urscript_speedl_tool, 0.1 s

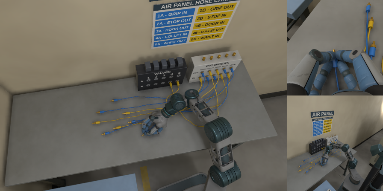R 22 1201 382, -62 68 -40, 2 51 86, 11, tips 0 -9 158, 14 0 158, 0 20 157, -20 0 157. Base. Camera 1226, 0 89 45, 100 -1 0

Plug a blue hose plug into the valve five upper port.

speedl(in_tool([0.000, 0.000, 0.000, 0.00, 0.00, 0.00]), a=5)
rq_move(238)
set_thumb([0.000, -0.089, 0.004])
set_index([0.062, 0.000, 0.003])
set_middle([0.000, -0.073, -0.003])
set_ring([0.051, 0.000, 0.004])
set_base([0.000, 0.000, 0.00])
